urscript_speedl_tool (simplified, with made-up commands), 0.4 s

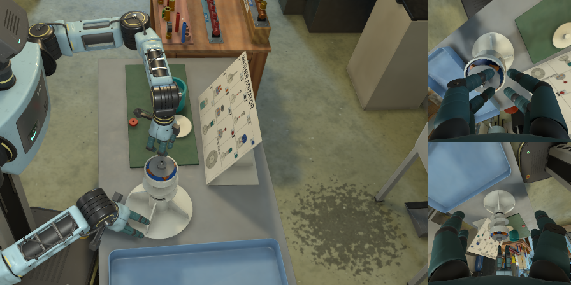R -105 1175 637, 16 91 39, -93 0 37, 112, tips 19 -66 131, 19 66 131, -19 66 131, -19 -66 131. L -12 1214 906, 0 100 -1, 40 0 92, 20, tips 18 20 130, 19 -16 129, -19 -16 129, -19 15 129. Base. Camera 1516, 9 79 61, 99 -12 0

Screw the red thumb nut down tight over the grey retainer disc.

right: speedl(in_tool([0.000, 0.000, 0.000, 0.00, 0.00, 0.00]), a=5)
right: rq_move(0)
right: set_thumb([0.000, 0.000, 0.000])
right: set_index([0.000, 0.000, 0.000])
right: set_middle([0.000, 0.000, 0.000])
right: set_ring([0.000, 0.000, 0.000])
left: speedl(in_tool([0.143, 0.151, 0.093, 0.00, 0.00, 0.00]), a=5)
left: rq_move(197)
left: set_thumb([0.000, 0.000, 0.000])
left: set_index([0.000, 0.000, 0.000])
left: set_middle([0.000, 0.000, 0.000])
left: set_ring([0.000, 0.000, 0.000])
set_base([0.000, 0.000, 0.000])
